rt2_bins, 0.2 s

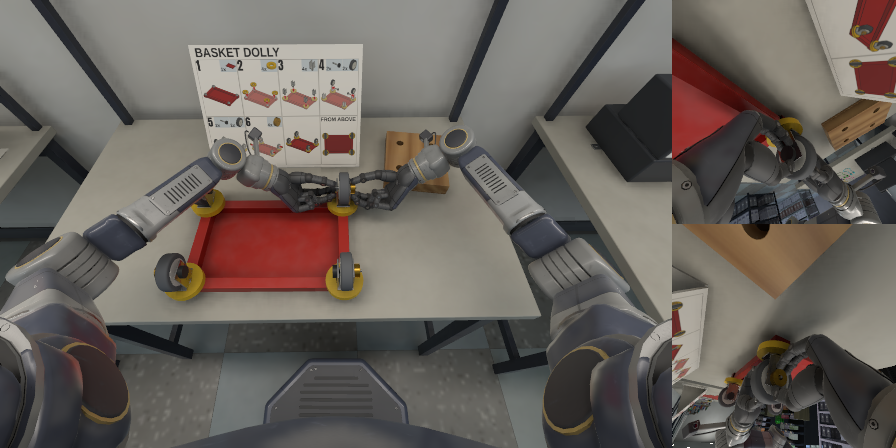R 533 -47 85, -1 100 0, -23 -1 -97, 24, tips 15 26 124, 23 65 124, 6 64 124, -10 40 60, -22 40 55. L 534 14 86, 1 -100 0, -5 0 100, 18, tips 13 -30 124, 24 -63 125, 7 -64 125, -10 -43 56, -22 -41 51. Base. Head 0 57. Camera 104 -1 599, 54 0 -84, 0 -100 0

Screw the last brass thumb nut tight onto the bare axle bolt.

0 128 128 128 128 49 128 191 128 128 128 128 128 128 128 128 128 128 128 128 128 128 128 128 128 128 127 194 128 246 128 128 128 128 128 128 128 128 128 128 128 128 128 128 128 128 128 128 128 128
